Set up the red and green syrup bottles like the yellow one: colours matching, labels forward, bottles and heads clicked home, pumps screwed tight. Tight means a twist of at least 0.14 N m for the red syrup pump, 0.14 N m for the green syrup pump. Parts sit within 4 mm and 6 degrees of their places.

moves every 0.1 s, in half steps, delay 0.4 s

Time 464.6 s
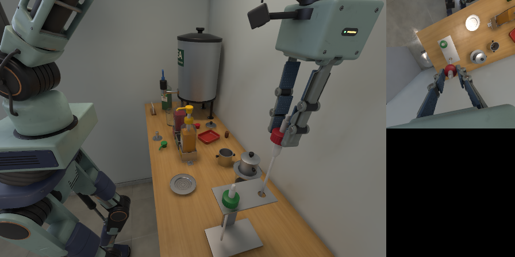C531 R542534321500600499483501598034e460466354

R466478601501446503500
R466476601502446501500
R465476603502446501500
R465480600499446502500
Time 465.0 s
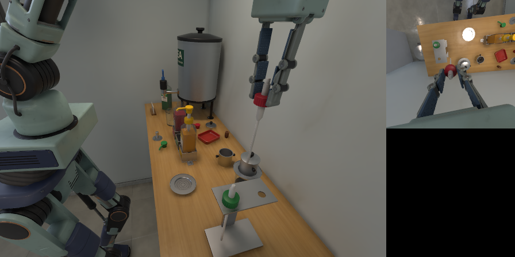C531 R535526341500600499448501586034e449457362

R464482602499444502500
R462486601501444503500
R460488601502444501500
R458492600502446501500
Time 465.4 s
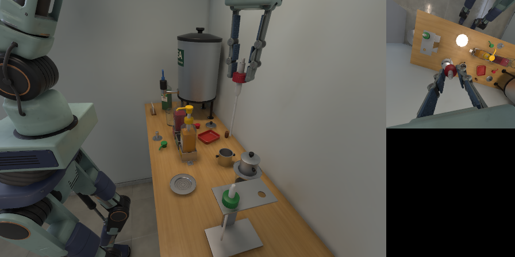C531 R527521363500600499418501558034e439451367

R456496599500446500500
R454502600500442500500
R452506599501442503500
R452508594501444503500
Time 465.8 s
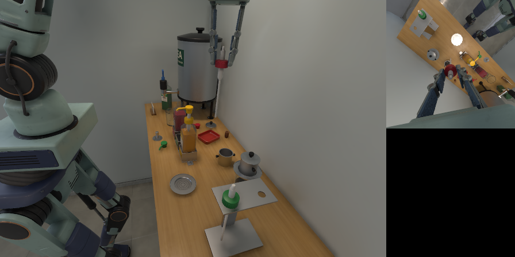C531 R518519385500600499402500519034e431448370

R451514596502444501500
R447518595500444500500
R447520595500442500500
R449520591502444501500
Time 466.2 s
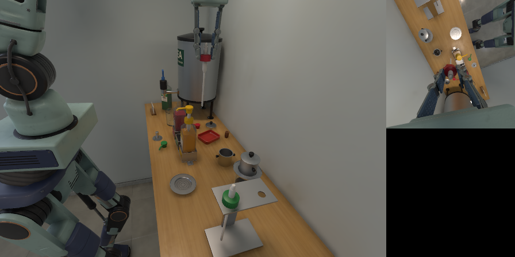C531 R508520406500600499403500476034e426446373

R449522591502446501500
R452522584502452501500
R460522567500460500500
R475520544500472500500
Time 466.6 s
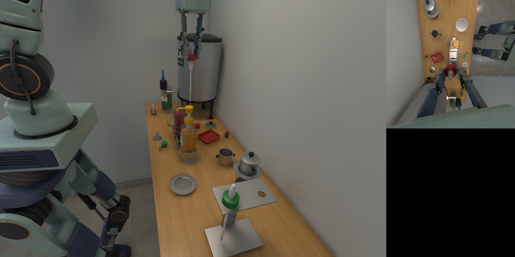C531 R496524426500600499422500437034e424446376

R486518525502484501500
R495510506
R500504500
hold
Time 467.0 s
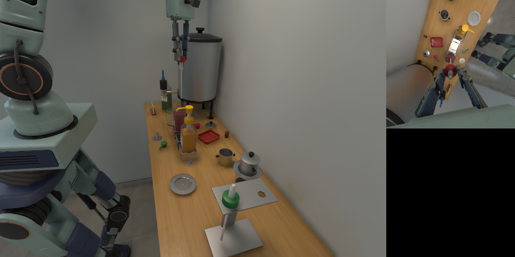C531 R488528440501600499443499418034e424447380

R500500500
hold
hold
R500514500
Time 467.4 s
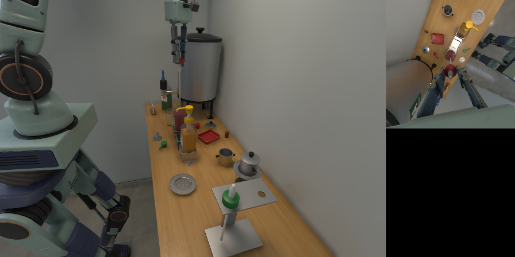C531 R487530442500600500447500415034e425447381

R502532501
R502558501e507506514
R500582500
R500596500
R502598496
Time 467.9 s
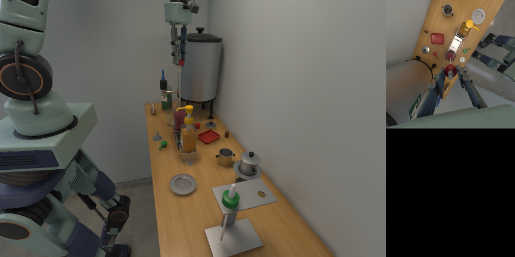C531 R487532442500600500447500415034e425447381

R501584498500500500500
R501570498
R500548500
R498530499
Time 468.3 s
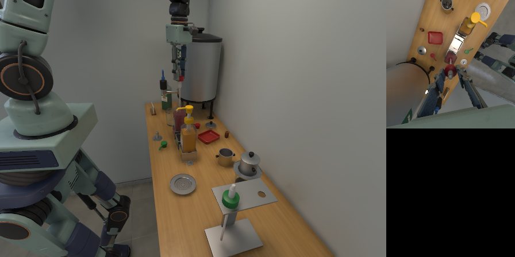C531 R487553442500600500447500415034e429450385

R500512500
hold
hold
hold
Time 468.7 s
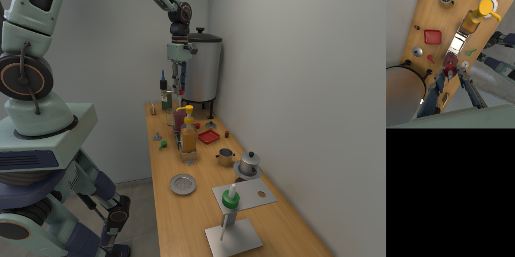C531 R487564442500600499446499416034e432452387

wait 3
R500514500
R499528502
R499534502
R500532500
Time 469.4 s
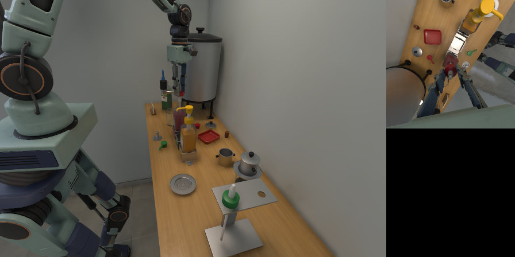C531 R487565442500600500447500415034e433452387

R500526500
R500518500500492500500
R500512500500454500500
R501506498501412498500
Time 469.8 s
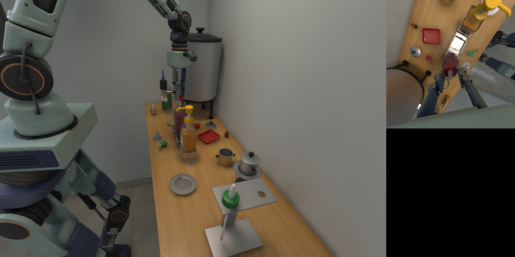C531 R487571442500600499447499415034e435454389

R501502498501392498500
R498500499500396500500
R500502500500434500500
hold
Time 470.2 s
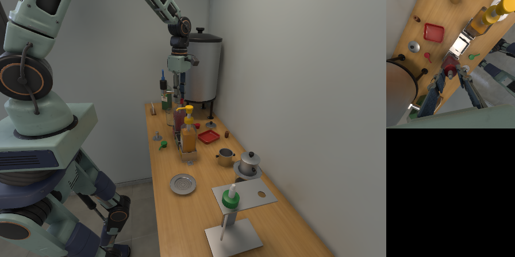C531 R487574442500600500478500403034e438455388

R500500500
hold
hold
R500504500
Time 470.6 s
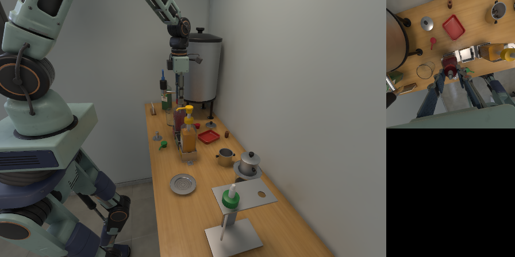C531 R487575442501600500527500404034e440455385

R500508500499508502500
R499508497499546502500e492500516
R501504498500588500500
R501504498500606500500
R501504498500612500500
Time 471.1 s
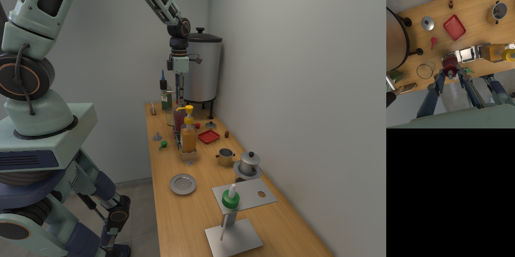C531 R487575442500600501526501403034e440455385

R501504498500614500500
R501504498502614501500
R501504498502616501500
R499504497502614501500
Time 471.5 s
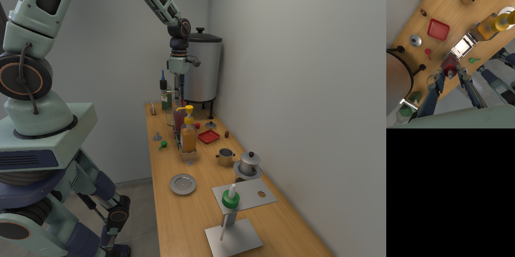C531 R487575442500600501464501407034e438455388

R499504497500614500500e480502524
R499504497500616500500
R499504497500612500500
R499504497502612501500
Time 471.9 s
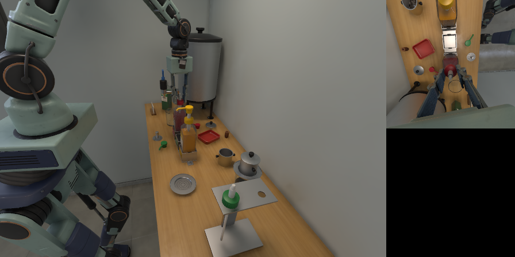C531 R487575442500600501404500474034e434455393

R499504497502614501500
R499504497501612503500e481506527
R499504497501610503500
R499504497501612503500
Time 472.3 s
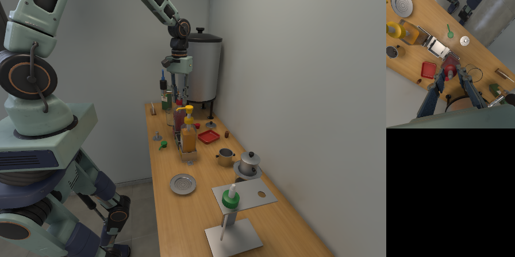C531 R487576442501600500411500546034e431455397

R499504497501614503500
R499504497502612501500
R499504497502614501500
R499504497502612501500
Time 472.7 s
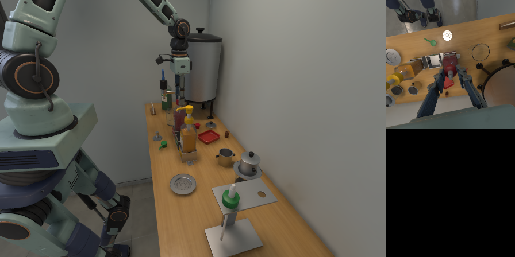C531 R487576442501600500485500599034e426456403

R499504497502614501500
R499504497502612501500e478512529
R499504497502614501500
R499502497500606500500
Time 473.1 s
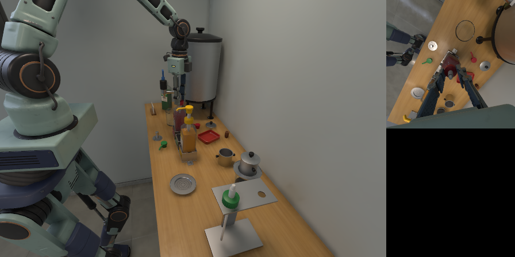C531 R487576442500600500563500577034e422458408

R499502497500568500500
R501502498498520499510
R501502498498460499500
R501502498500414500500
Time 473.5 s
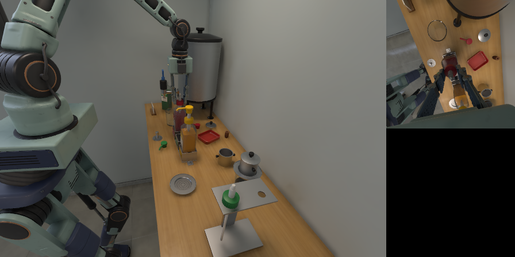C531 R487576442500600501600500508034e418460413

R500500500500392500500
R500500500501388498500
R499500502501390498500e515490476
R500500500500388500500
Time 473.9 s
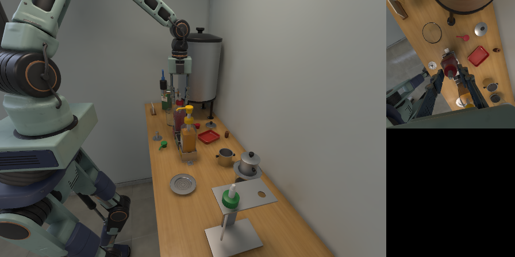C531 R487576442500600500596500528044e419460412

R499500502498388499500
R500498500498390499500
R498500499500388500500
R500500500500390500500
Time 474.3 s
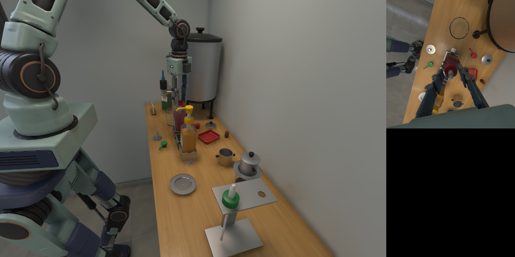C531 R487576442500600500542500591044e423457406

R500500500500388500500
R500500500498392499500
R500500500498388499500e513498486
R500500500500388500500
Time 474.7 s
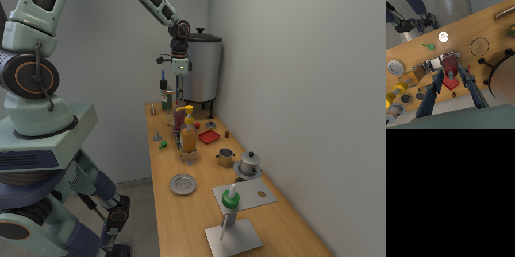C531 R487576442500600500461500592044e427456401

R500500500500388500500
R501500498498390499500
R500500500498388499500
R499500502500388500500
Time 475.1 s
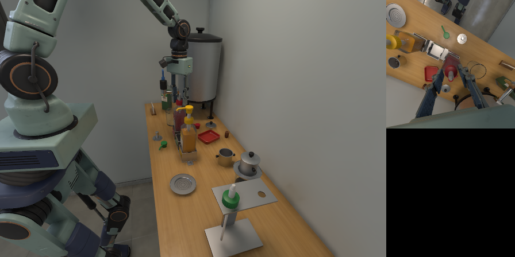C531 R487576442500600500406500533044e431455397

R500500500500390500500
R501500498500390500500
R500502500498388499500e515502487
R500502500498390499500
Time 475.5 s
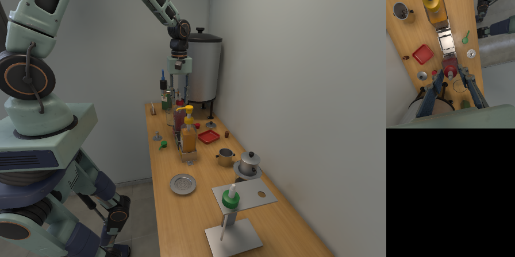C531 R487576442500600500413501451044e435455392

R499500502500388500500
R501500498500396500500
R500500500500434500500
hold
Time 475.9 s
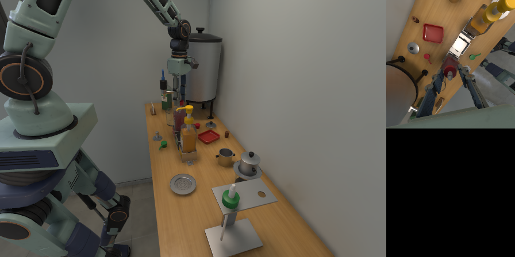C531 R487576442500600500466500406044e437455389

hold
R500500500500500500500
hold
R500500500500500500485
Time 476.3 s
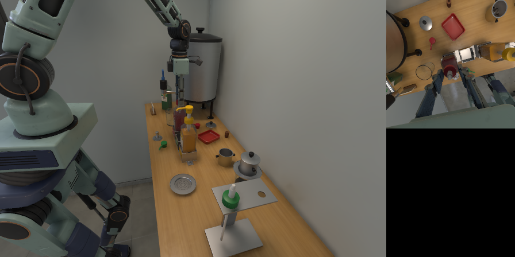C531 R487576442500600500526500404044e441456386

hold
R500500500500506500500
R500500500500544500500
R501500498500588500500
R501500498500608500500
R501500498500610500492e478498523
